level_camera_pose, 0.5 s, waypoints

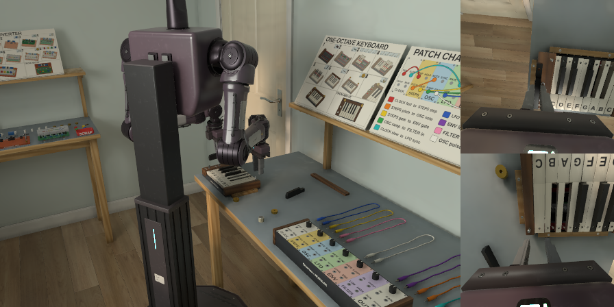R 91 726 1638, 0 100 0, -49 -1 87, 30. L -83 702 1801, 6 100 8, 44 5 -90, 10. Base. Camera 804, -1 37 93, 100 4 0
R523682660500600500451499587030 L479676700506600508544505410010 B500500500

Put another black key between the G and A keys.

R552686641500600500442500581030 L498677673508600503543499410000
